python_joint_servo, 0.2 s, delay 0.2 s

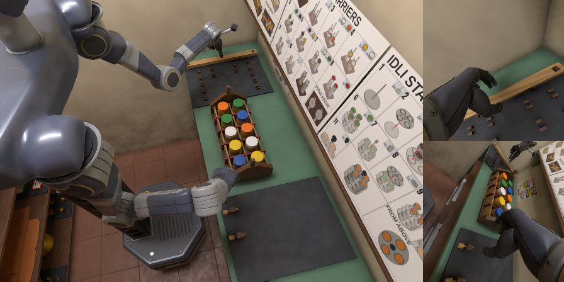R joints 12 -3 5 117 35 -97 -87, 375 -190 147, 25 -12 -96, 28 96 -4, 40, tips 15 9 125, 15 84 126, 6 44 74, -10 40 66, -21 39 60. L joints 16 38 31 55 -43 -58 60, 533 561 80, 20 0 -98, -1 -100 0, 45, tips 15 -17 124, 24 -77 125, 6 -77 125, -10 -41 66, -22 -39 59. Torso joints 754. Base. Camera 308 -485 944, 6 52 -85, 97 -22 -6
right.servo_j([0.208, -0.046, 0.092, 2.034, 0.619, -1.698, -1.513])
right.gripper.move(0.040)
right.move_thumb(0.015, 0.009, 0.125)
right.move_index(0.015, 0.084, 0.126)
right.move_middle(0.006, 0.044, 0.074)
right.move_ring(-0.010, 0.040, 0.066)
right.move_little(-0.021, 0.039, 0.060)
left.servo_j([0.278, 0.670, 0.537, 0.953, -0.744, -1.008, 1.046])
left.gripper.move(0.045)
left.move_thumb(0.015, -0.017, 0.124)
left.move_index(0.024, -0.077, 0.125)
left.move_middle(0.006, -0.077, 0.125)
left.move_ring(-0.010, -0.041, 0.066)
left.move_little(-0.022, -0.039, 0.059)
torso.move(0.754)
base.move(0.000, 0.000, 0.000)

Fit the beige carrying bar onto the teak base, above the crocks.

right.servo_j([0.375, 0.055, 0.265, 1.738, 0.688, -1.897, -2.049])
right.gripper.move(0.030)
right.move_thumb(0.015, 0.013, 0.125)
right.move_index(0.015, 0.076, 0.126)
left.servo_j([0.290, 0.675, 0.534, 0.911, -0.761, -0.983, 1.076])
left.move_ring(-0.010, -0.041, 0.067)
left.move_little(-0.022, -0.039, 0.060)
